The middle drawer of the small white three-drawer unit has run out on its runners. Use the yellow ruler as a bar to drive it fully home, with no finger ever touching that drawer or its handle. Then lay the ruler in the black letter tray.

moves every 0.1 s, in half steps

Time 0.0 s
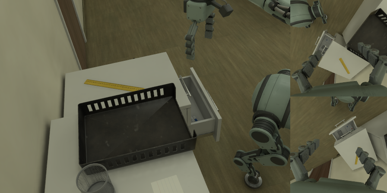C543 R548603512500600500444500417116e628557538 L525621421500600500444500417116e565568346

hold
hold
L497500497
L494498494503502500500
L491498489504506501500e507508487
L488496486506508503500e510508484
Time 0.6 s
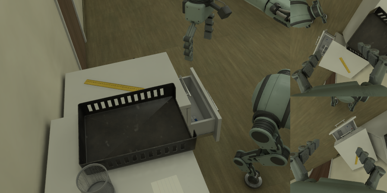C543 R548603512500600500444500417116e628557538 L524620420500600502443501418116e566569345

L485496483507508501500e509512481
L481496479510510501500e512518479
L478498476511514503500e512522476
L477498472511516505500e512526473
L475500471511518505500e512530473
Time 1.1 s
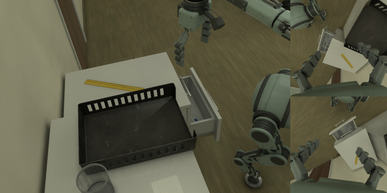C543 R548603512500600500444500417116e628557538 L518620413498599513432508427116e569575338

L474502469514520505500e512534473
L471506470516522507500e509538473
L471508472514526508500e508540474
L470512474516528510500e505546477
L468516478517530511500e501552479
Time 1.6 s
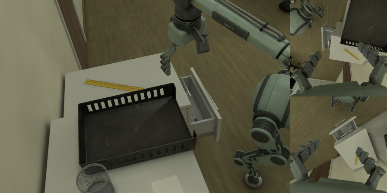C543 R548603512500600500444500417116e628557538 L510622405496595530416513448116e571587331

L467518482517534514500e497554483
L469522489516538515500e493556487
L467526496516540518500e487558493
L466528506516542521500e482560499
L466528515515544522500e475556506
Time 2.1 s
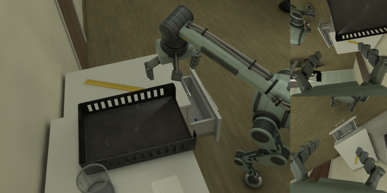C543 R548603512500600500444500417116e628557538 L501629405496588547401503485116e568603328

L467526526513548524500e473550511
L467524538513550527500e466548518
L467524546513552529500e462548525
Re500500500 L467518554511552532500e460538531
L469512562508554535500e457526534
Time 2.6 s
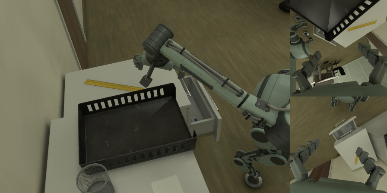C543 R548603512500600500444500417116e628557538 L492635416499581558407477530116e559616334

L468504574508560541500e451518542
L472500578505558541500e453508544
L478496575502554541500e457502545
L485496571497552538500e457492548
Re503496500 L492504564488548536500e463482545
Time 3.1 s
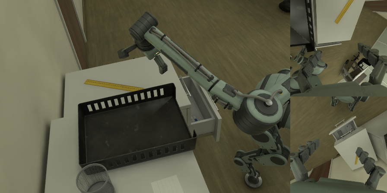C543 R548603512500600500444500417116e628557538 L486635435502580560445451568116e545618347

Re503498497 L496504557484546534500e467474543
Re501500496 L497500552481544532500e470468546
L494500555481540529500e469460553
L490500562481536526500e470458557
L486500564481532523500e473456560
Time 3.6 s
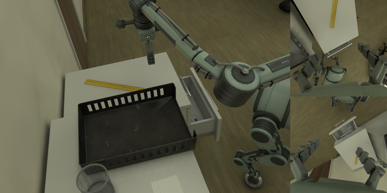C543 R548603512500600500444500417116e628557538 L484635453498590543496457590116e536608362

Re499502504 L484496563482526522500e477448561
L481494554482522522500e484446560
L481488546481520523500e491450553
L481482534481518523500e495448548
L479480527482514522500e501448542
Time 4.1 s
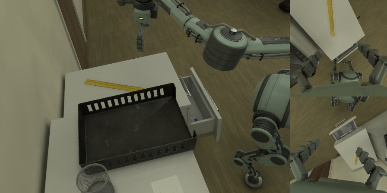C543 R548603512500600500444500417116e628557538 L480632465488595528520475595116e532594378

L479478522483512520500e505452538
L479476516485510519500e506456534
L480476512486510517500e508460530
L482476507488508516500e508466524
L485480505489506514500e509472520
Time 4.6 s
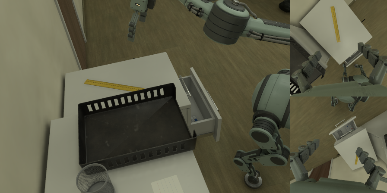C543 R548603512500600500444500417116e628557538 L474626469472595515533494594116e534582387

L487482502492504512500e507476515
L493486502493502507500e506484511
L496490502e503490508
L497496500499500501500
L499500499
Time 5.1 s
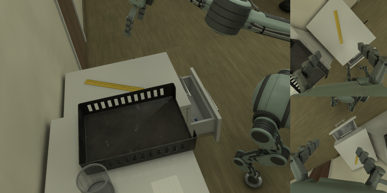C543 R548603512500600500444500417116e628557538 L472623469468594512535500594116e535578390

hold
hold
L496514502500500500460
L490530504500500497460
L483554509498500496460
L479570513498500496500
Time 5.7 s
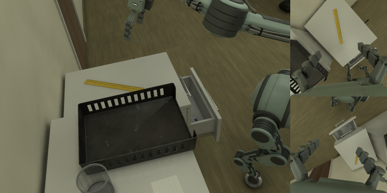C543 R548603512500600500444500417116e628557538 L470629470470595511535500594116e534581392

L475586515498500496500e485530527
L472594515497500494460e485534533
L471596513497502494460e484542534
L469596515498500493460e485548539
L471596516498500493500e487550546
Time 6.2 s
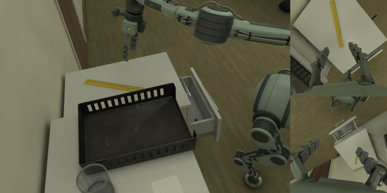C543 R548603512500600500444500417116e628557538 L462655474476597509535500594061e529592402

L472596518497500494500e491554547
L472596515498500496500e493556548
L473596513498500496500e496558554
L479594510498500496500e500558550
L485588507498500496500
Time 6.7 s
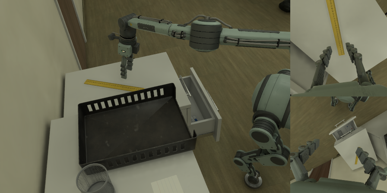C543 R548603512500600500444500417116e628557538 L455681478482598507535500594050e528608416

L492576503
L497560503499500499500
L499542501
L499528501
L500514500
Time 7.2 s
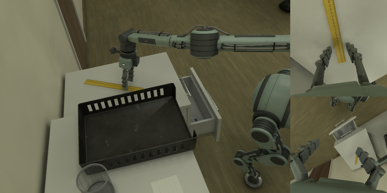C543 R548603512500600500444500417116e628557538 L454696479484598506535500594050e529618423

hold
hold
hold
hold
L500502500
L500506500
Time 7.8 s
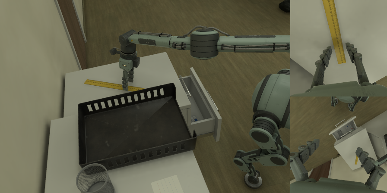C543 R548603512500600500444500417116e628557538 L454697479483598506535500594050e529619422

L500508500
L500508500
L500508500
L501508499
L501508499
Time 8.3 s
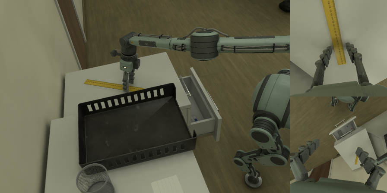C543 R548603512500600500444500417116e628557538 L454699478484598506535500594050e529620423

L500510500
L499512501
L500512500
L500500500
hold
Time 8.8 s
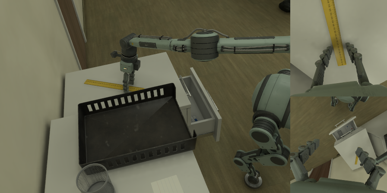C543 R548603512500600500444500417116e628557538 L454701479484598506535500594050e529621423

hold
hold
hold
hold
L500500500500500500460
L500500500500500500460
L500500500500500500460
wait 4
L500502497500500500460
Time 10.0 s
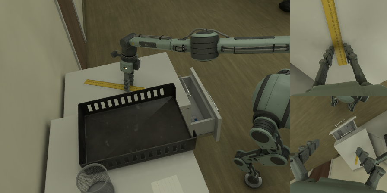C543 R548603512500600500444500417116e628557538 L454701479484598506535500594033e529621423

L500502497500500500490
L500502500500500500490
L500502500500500500490
hold
L500502500
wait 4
L500486500
L503468503
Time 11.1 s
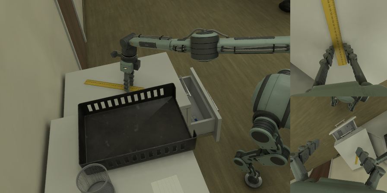C543 R548603512500600500444500417116e628557538 L454700478484598506535500594033e529620422

L516446507500498500500
L537438513
L564454520500494500500
L590480528501492499500e496454458
L603496532500492497500e499460475
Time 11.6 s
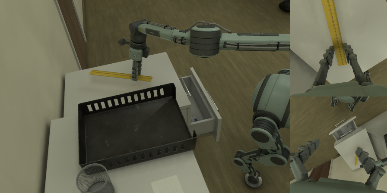C543 R548603512500600500444500417116e628557538 L465688482482598506532500595033e527609412

L604500533500490497500
L603500534500490497500
L603500534500490497500
L603500534499492499500e505478515
L603498534500492500500e506476520
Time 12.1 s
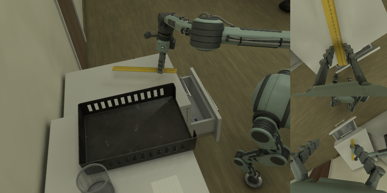C543 R548603512500600500444500417116e628557538 L496688492483598504523500597033e528602411

L603498534501490499500e506480525
L601500533500490497500
L601500533499492499500
L601500533500492500500
L603500534501490499500e514486546
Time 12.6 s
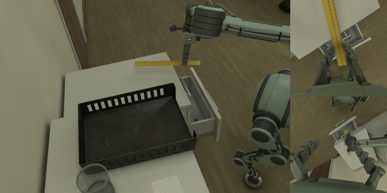C543 R548603512500600500444500417116e628557538 L524688501482598502514500599033e530598420

L601500533500490497500e517486552
L603498532499492499500e518490556
L603500532500492500500e521492559
L603504532500490500500e525496563
L601508533501490499500e530502567
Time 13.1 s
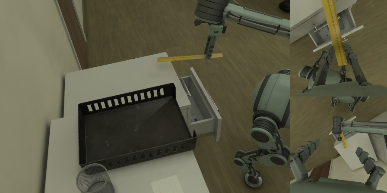C543 R548603512500600500444500417116e628557538 L553688510482598501505500600033e536595436

L601514530501490499500
L601520527500492500500
L598528527500492500500
L595536528501490499500e544524570
L595544525501490499500e547526567
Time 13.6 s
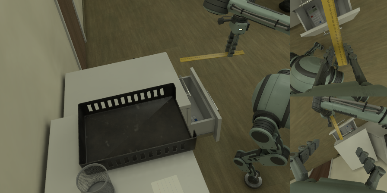C543 R548603512500600500444500417116e628557538 L580695518482598499496500600033e546599455

L592550522501490499500e550532564
L588556518500492500500
L584560516500492500500
L581566517501492499500e542580543
L578570517501492499500e535612528
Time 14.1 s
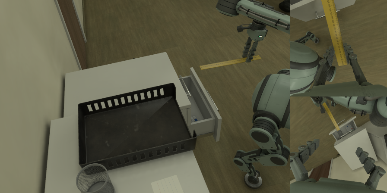C543 R549603512500600500444500417116e628557538 L604711523483598497487501599033e560613471

L567578514501492499500e534630513
L551588510503494500500e535632501
L527596504503496500500e527624484
L503596500501496501500e522616471
L486582497e512578473
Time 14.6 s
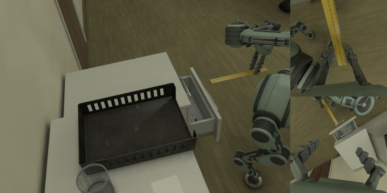C543 R548603512500600500444500417116e628557538 L616735525483598496481500598033e569647470

L483564495
L484546496
L489530497
L493514499
hold
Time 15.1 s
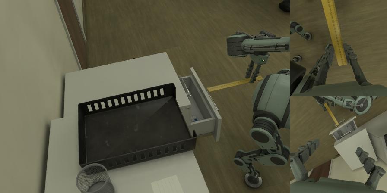C543 R548603512500600500444500417116e628557538 L612746524483598497481500598033e571654467

hold
hold
L493500499
L486500497
L476500496
L467500494
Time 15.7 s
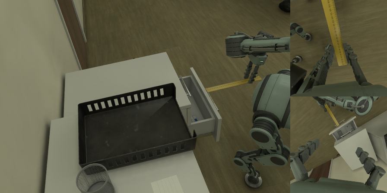C543 R548603512500600500444500417116e628557538 L610746524483598497481500598033e568653466

L457498492
L447498491
L435500487
L425502486
L429502487
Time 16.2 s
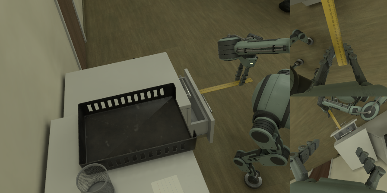C543 R548603512500600500444500417116e628557538 L596746521484599497481500598033e559652460

L435500487
L437500487
L442500489
L449500490e480486486
L453500491
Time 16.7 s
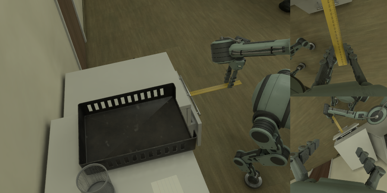C543 R548603512500600500444500417116e628557538 L581746518484599497481500598033e552649454

L457500492
L460502492
L467502494
L474500495
L479500496
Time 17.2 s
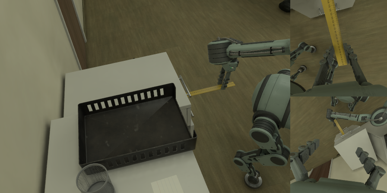C543 R548603512500600500444500417116e628557538 L572746517483598497481500598033e549647450

L489500497
hold
L499500499
hold
L500500500
L503498503
